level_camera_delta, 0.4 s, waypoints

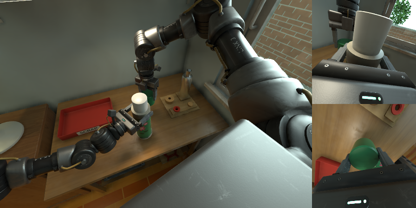R -44 497 485, 1 100 -1, 89 -1 -46, 73. L -58 452 360, 68 -1 74, 74 0 -68, 83. Base. Camera 659, 0 76 65, 100 0 0

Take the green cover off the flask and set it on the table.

R437567541500500501490 L500509499499500501490 B500500500
